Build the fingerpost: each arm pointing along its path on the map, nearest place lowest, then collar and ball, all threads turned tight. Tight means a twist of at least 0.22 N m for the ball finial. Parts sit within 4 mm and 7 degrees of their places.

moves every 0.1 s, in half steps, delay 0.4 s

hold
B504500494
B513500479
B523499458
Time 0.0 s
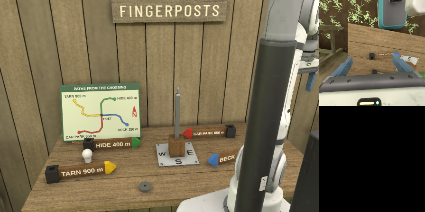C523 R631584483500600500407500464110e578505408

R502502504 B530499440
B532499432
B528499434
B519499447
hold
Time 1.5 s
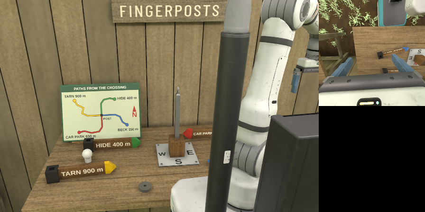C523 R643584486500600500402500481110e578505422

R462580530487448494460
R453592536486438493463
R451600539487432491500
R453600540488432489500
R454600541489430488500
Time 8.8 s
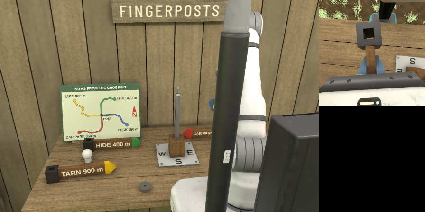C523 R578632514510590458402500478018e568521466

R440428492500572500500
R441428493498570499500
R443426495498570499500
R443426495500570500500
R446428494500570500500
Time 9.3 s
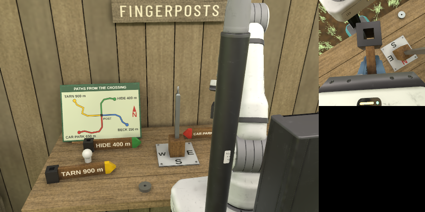C523 R564616512485591460406500535018e568514454

R447430495500568500500
R452438499500560500500
R460448502500548500500
R473464508500532500500
R481476514500518500500
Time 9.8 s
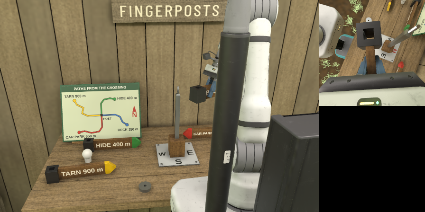C523 R549598510464590477445500584018e566507436

R490486510500508500500
hold
hold
hold
R495496514
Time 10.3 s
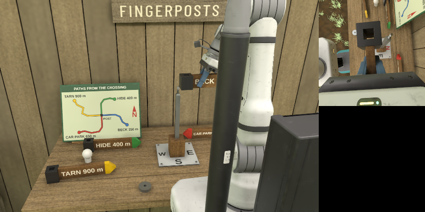C523 R538586511458590494487500599018e564505425

R489496529
R484496545
R481496548500498500500
R480496550
R481502548
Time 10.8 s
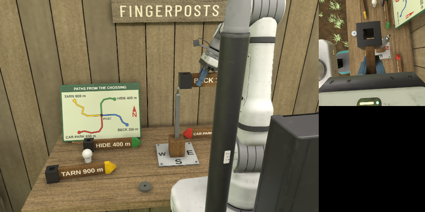C523 R537585512458590495488500599018e564505426

R488514535
R495524518
R499532504
R501534498
R501534498
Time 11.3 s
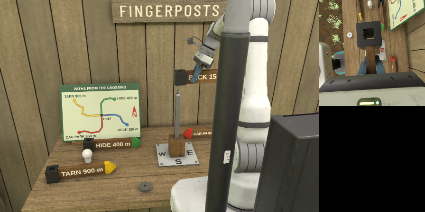C523 R532586524458591494487501599018e563508438

R501528498
R501524498
R501522498
R501524498
R501524498
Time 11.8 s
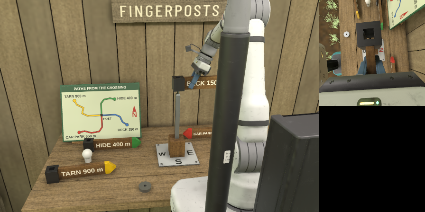C523 R531595527458590494488500599018e562510443

R501524498
R501522498
R501512498
hold
hold
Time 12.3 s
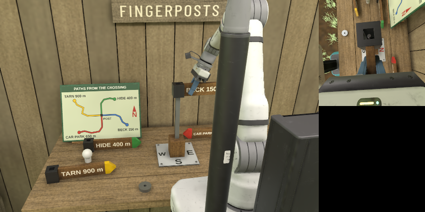C523 R531602527458590494488500599018e562511445

hold
R501496498500498500500
R501498498
R501512498
R501528498
R501550498
R501564498
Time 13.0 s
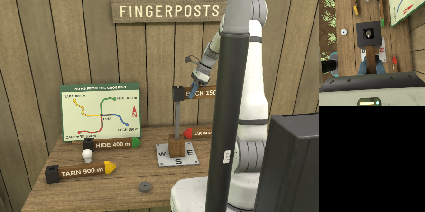C523 R531606527458590495487500599018e562511447

R501570498
R501572498
R502570497
R502570497
R502570497
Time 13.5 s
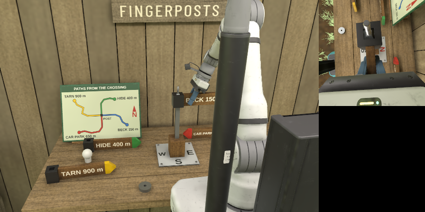C523 R531616527458590494487500599018e562513452

R501572498
R502572497
R502570497
R502560497
R502548497
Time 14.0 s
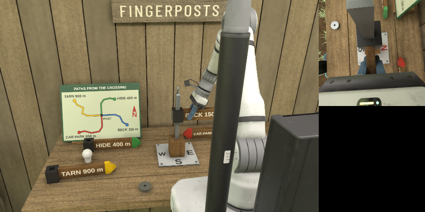C523 R531636527457590495487500599018e561519462

R502532497
R502520497
R502512497
R502508497
R502502497
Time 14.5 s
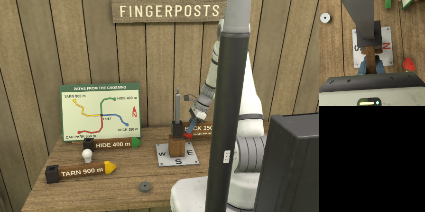C523 R531653527457590495487500599018e560527473

hold
hold
R501496498500500500500
hold
hold
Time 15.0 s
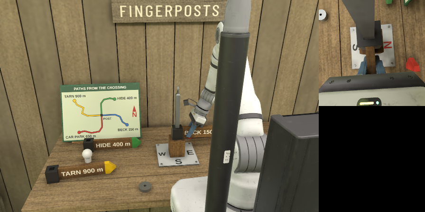C523 R531658527458590495488500599018e560529476

hold
R501496498500500500500
hold
hold
hold
R500498500500500500534
R501498498498498499500
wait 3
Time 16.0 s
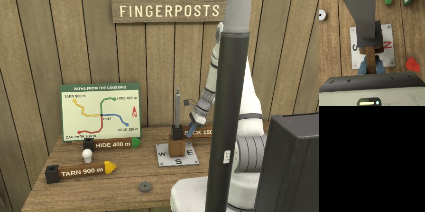C523 R531658527457590496488499599018e560529476

hold
hold
hold
R500498500
hold
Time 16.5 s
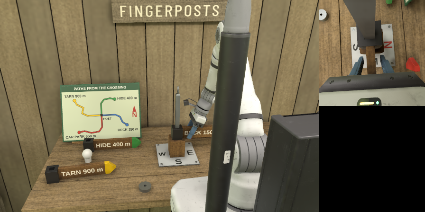C523 R531658527458590495487500599050e560529476

R500496500
hold
R501492498
R507480500
R512460504500498500500
R513436509500496500500
R510420514500494500500
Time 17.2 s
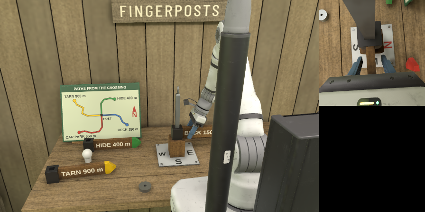C523 R531657527458590495487500599052e560529475

R502418526500492500500
R489430541500492500500
R466454564500492500500
R442478577500492500500
R418498577499492502500
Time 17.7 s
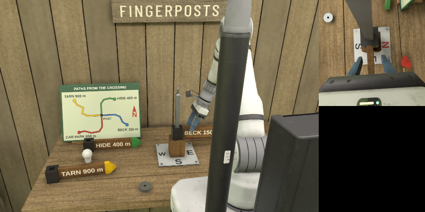C523 R533645528458591494485500599052e562524469

R400510567499494502500
R385518547
R377524527
R372526509
R373528497502502501500
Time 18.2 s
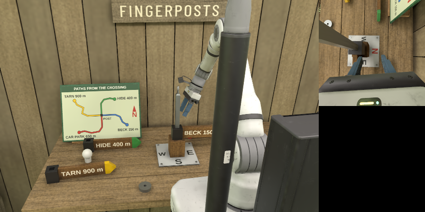C523 R523635544459591490478500598052e557528474

R373530490502504501500
R375532484502504501500
R376532479502504501500
R377532478502506501500
R378530476
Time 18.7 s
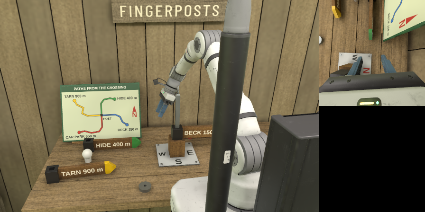C523 R491641550459590489477501597052e541538481

R379532475501504503500
R378532476501506503500
R377532473499506502500
R377530473500506500500
R382530474
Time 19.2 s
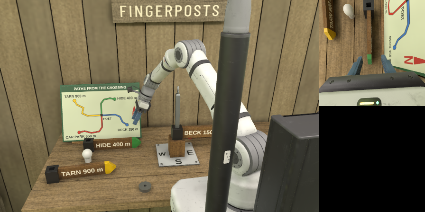C523 R459649545458590492481500598052e524547481

R398530478502504501500
R420532481501504503500
R450530487
R475526495
R491516499
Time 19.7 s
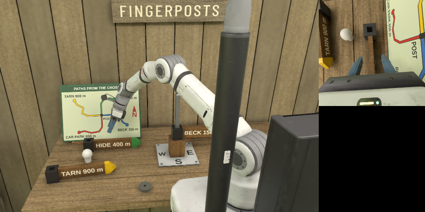C523 R427657538458590493485500599052e506562479

hold
hold
hold
hold
R502502501
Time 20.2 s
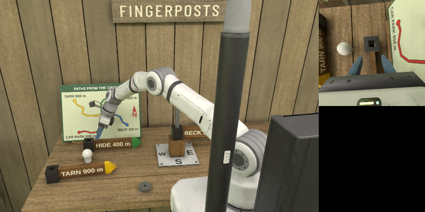C523 R415664535457590494487500599052e499572478

R499512502
R497528501
R494548501
R494562501500500500481
R497564501
R499552502
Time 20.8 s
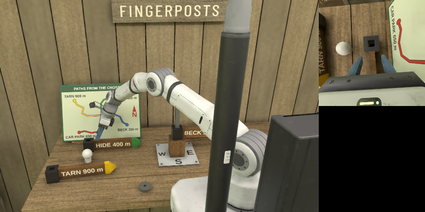C523 R415666535456590494487500599052e499572478

R500536500
R500526500
hold
R500504500
hold
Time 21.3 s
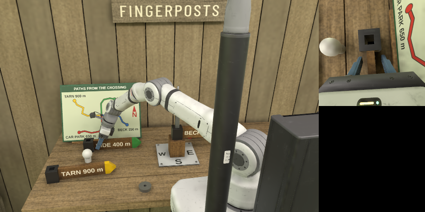C523 R414680535457590494486500599052e497583480

R501498498500500500460
R500498500
hold
hold
hold
